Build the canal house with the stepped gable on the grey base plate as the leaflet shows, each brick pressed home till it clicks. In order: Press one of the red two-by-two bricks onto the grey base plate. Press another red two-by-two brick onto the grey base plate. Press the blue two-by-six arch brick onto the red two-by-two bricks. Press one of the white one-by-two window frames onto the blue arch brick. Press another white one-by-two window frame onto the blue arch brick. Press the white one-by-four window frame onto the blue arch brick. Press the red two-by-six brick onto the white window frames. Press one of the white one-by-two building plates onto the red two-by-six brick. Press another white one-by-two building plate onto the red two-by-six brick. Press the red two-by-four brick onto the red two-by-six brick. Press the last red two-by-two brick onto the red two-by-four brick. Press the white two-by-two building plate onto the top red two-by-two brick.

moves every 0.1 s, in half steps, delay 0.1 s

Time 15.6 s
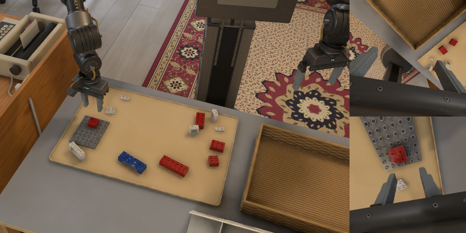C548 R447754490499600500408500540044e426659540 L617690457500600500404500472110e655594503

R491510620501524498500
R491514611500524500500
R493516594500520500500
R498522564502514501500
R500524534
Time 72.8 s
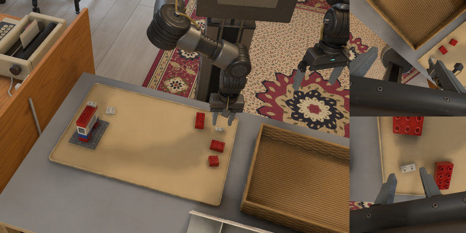C548 R561761477500600500400500497045e508665480 L617690457500600500404500472110e655594503

R498540499
R500534500
R500524500
hold
hold
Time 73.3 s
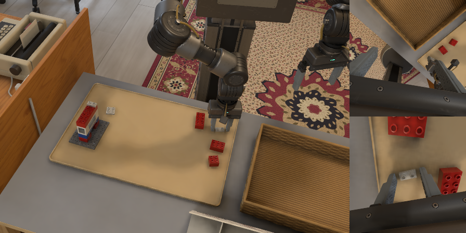C548 R561768477500600500400500497045e509670480 L617690457500600500404500472110e655594503

hold
R500502500500500500474
hold
hold
hold
hold
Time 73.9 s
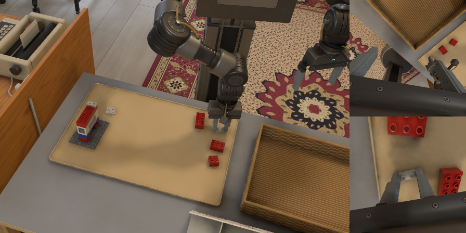C548 R561768477500600500400500497031e509670480 L617690457500600500404500472110e655594503

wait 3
R496482500
R486464497500502500500
R448456491500506500500
R410460486500508500500
R382468483503508499500e387456521
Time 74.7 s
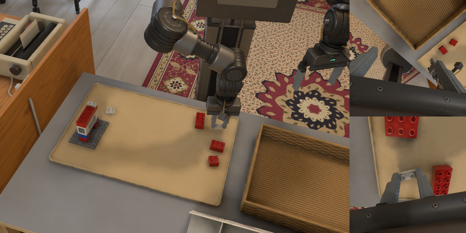C548 R555761476500600499400500500031e499663481 L617690457500600500404500472110e655594503

R373474480503508499500e383458528
R368476480502510501500
R368476480499512502500
R368474480500512500500
R370476481500510500500
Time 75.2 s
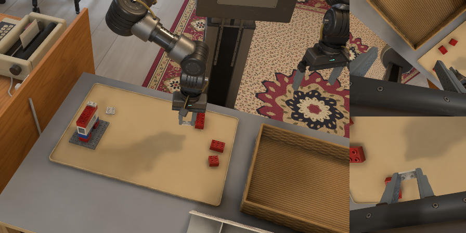C548 R523754471500600500400500508031e470656491 L617690457500600500404500472110e655594503

R368476480500510500500e413468558
R370476481500510500500
R368474480499510502500
R368474480499510502500
R368474480500510500500
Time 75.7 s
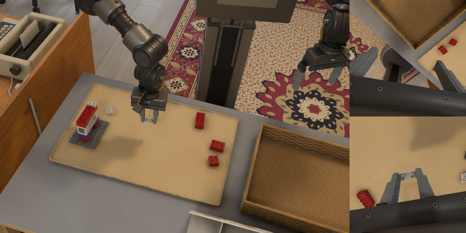C548 R490747466500600500401500517031e450651506 L616690457500600500404500472110e655594503

R369474478500510500500
R368476480501510503500e469480538
R372476482501512503500e478480529
R379478481499510502500e483484523
R389482482499510502500
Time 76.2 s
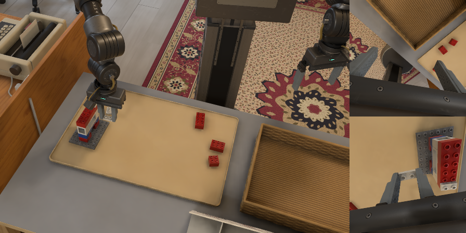C548 R457740461500600501403500526031e442648515 L616690457500600500404500472110e655594503

R417498485499506502500
R447508490
R477512497500502500500
hold
hold
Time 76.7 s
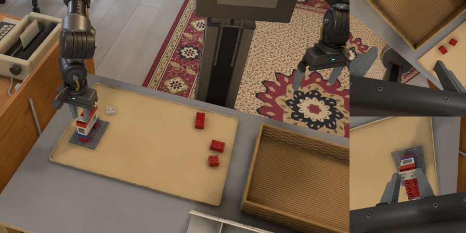C548 R442740459500600500404500529031e441649515 L616690457500600500404500472110e655594503

hold
R500502500
R500504500
R500510500
R500512500
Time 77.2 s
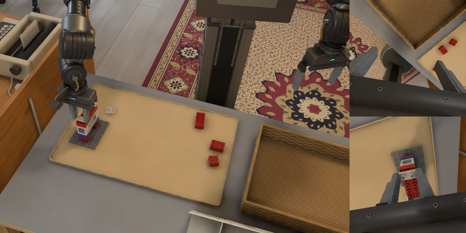C548 R442741459500600500405500530031e441649515 L616690457500600500404500472110e655594503

R500510500
R500510500
R500512500
R500514500
R500514500
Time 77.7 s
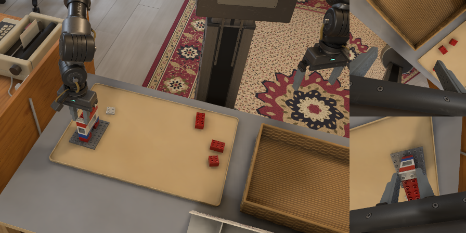C548 R442742459500600500405500530031e442650515 L617690457500600500404500472110e655594503

R500514500
hold
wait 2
R500508500
R500502500500500500514
hold
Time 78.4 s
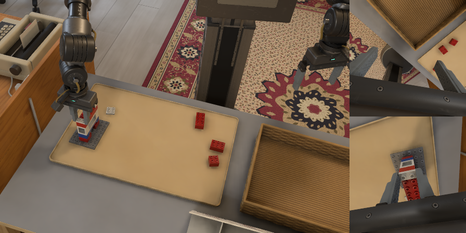C548 R442743459500600500405500530031e441650515 L617690457500600500404500472110e655594503

hold
R501500503
R501496503
R502480501
R511464501
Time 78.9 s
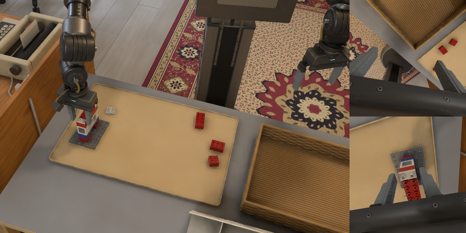C548 R442742459500600500405500530045e441650515 L617690457500600500404500472110e655594503

R544458510500496500500
R581464523
R611486530500494500500
R623512533501494498500e510492490
R629530534503492499500
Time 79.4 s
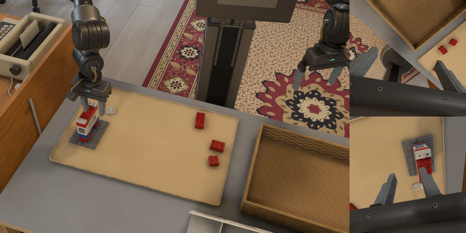C548 R456734462499600499404500528045e440646518 L616690457500600500404500472110e655594503

R632534534501492498500
R632536534500494500500
R631536535501494498500
R629534534501494498500e558510442
R627534534501494498500e566510440
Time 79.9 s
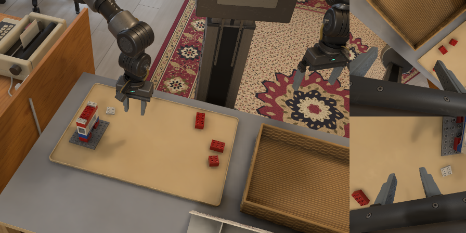C548 R491742472500600500402500521045e451649505 L616690457500600500404500472110e655594503

R630534533500494500500e578514435
R629536534500494500500e587520435
R629534534500492500500e595522437
R629534534501492498500e603522442
R621534532501494498500
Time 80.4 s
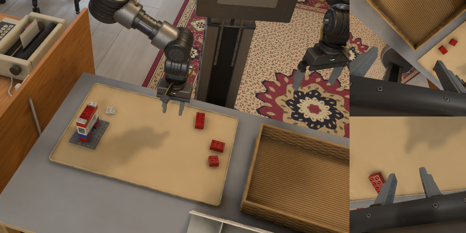C548 R523751480499600500401499516045e474655489 L616690457500600500404500472110e655594503

R608536530500496500500
R576538520500496500500
R542534511
R513524505
hold
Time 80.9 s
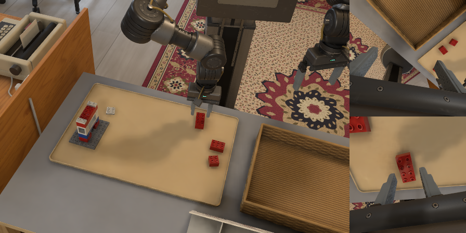C548 R543759485499600501401499512045e490662483 L617690457500600500404500472110e655594503

hold
hold
hold
R503512499
R500524500
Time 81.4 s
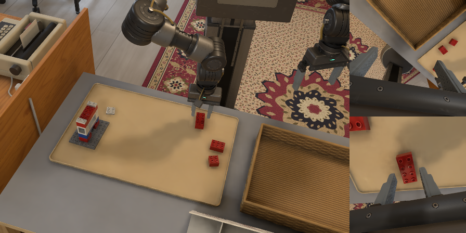C548 R543759486500600500401500512045e490663483 L617690457500600500404500472110e655594503

R500536500
R500536500
R502532501
R500520500
R500512500
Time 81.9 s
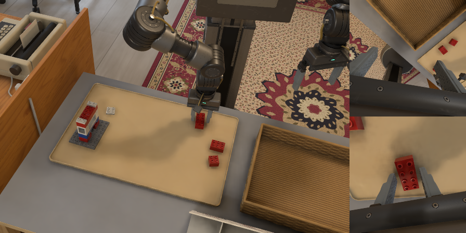C548 R543767486500600501401500512045e491669483 L616690457500600500404500472110e655594503

hold
hold
R500502500498500499474
hold
R500502500500500500500
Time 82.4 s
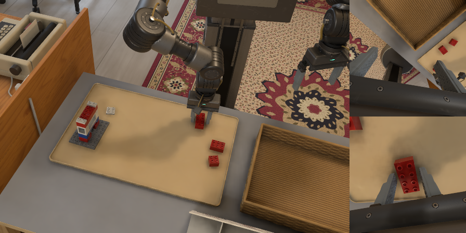C548 R543767486500600500401500512038e491669483 L617690457500600500404500472110e655594503

hold
hold
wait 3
R494484499
R483468498
R452458493500502500500e446450512
